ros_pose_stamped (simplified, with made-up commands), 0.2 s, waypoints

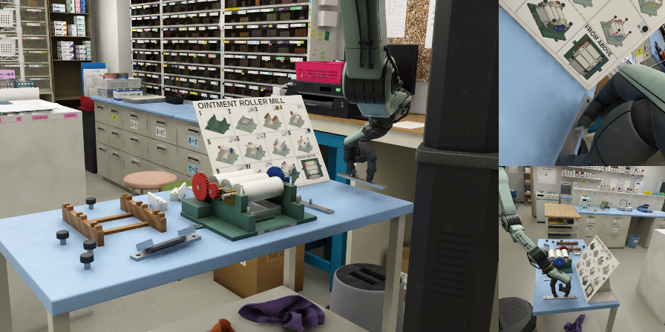R 166 -651 62, -11 -18 -98, 85 -52 0, 24, tips 20 25 149, 20 85 150, 8 52 82, -14 49 73. Base. Camera -135 867 420, 39 -89 -22, -92 -40 2
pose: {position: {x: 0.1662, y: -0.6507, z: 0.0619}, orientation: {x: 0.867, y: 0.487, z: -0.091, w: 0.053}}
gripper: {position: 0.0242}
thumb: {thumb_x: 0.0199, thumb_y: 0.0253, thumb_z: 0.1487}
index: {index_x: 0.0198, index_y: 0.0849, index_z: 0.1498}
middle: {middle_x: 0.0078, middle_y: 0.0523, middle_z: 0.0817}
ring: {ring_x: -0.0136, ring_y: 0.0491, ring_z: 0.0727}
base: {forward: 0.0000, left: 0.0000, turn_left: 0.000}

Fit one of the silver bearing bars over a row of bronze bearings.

pose: {position: {x: 0.1947, y: -0.6038, z: 0.1125}, orientation: {x: 0.869, y: 0.483, z: -0.092, w: 0.049}}
gripper: {position: 0.0092}
thumb: {thumb_x: 0.0211, thumb_y: 0.0504, thumb_z: 0.1427}
index: {index_x: 0.0236, index_y: 0.0596, index_z: 0.1429}
middle: {middle_x: 0.0078, middle_y: 0.0524, middle_z: 0.0771}
ring: {ring_x: -0.0137, ring_y: 0.0507, ring_z: 0.0688}
base: {forward: 0.0000, left: 0.0000, turn_left: 0.001}
